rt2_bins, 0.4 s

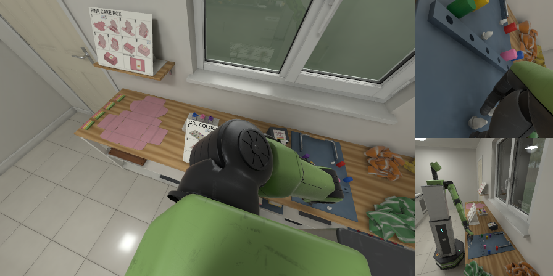R -438 -379 780, -38 27 -88, -57 -82 0, 15, tips 15 26 125, 15 68 126, 6 43 74, -10 40 66. Base. Head -72 56. Camera 72 -68 1603, 17 -53 -83, -95 -31 0

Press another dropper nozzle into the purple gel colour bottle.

0 128 128 127 128 128 128 229 128 132 128 128 123 128 128 128 128 128 128 128 128 128 128 128 128
